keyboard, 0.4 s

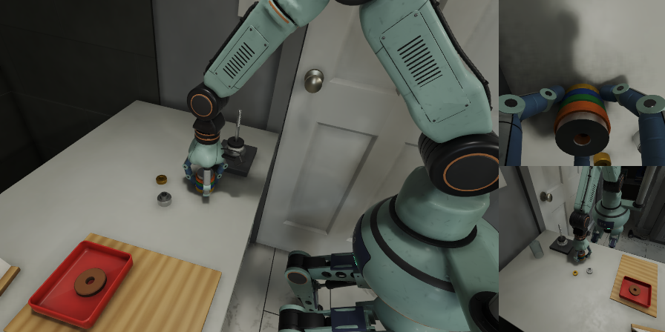R -56 506 541, 0 100 0, -77 0 -64, 48, tips 0 -31 147, 28 16 147, -29 17 147. Base. Camera 521, 8 62 78, 99 -13 0

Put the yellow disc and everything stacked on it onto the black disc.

> r3 x20 thumb 0 10 -4 index -14 -8 -6 middle 14 -8 -6
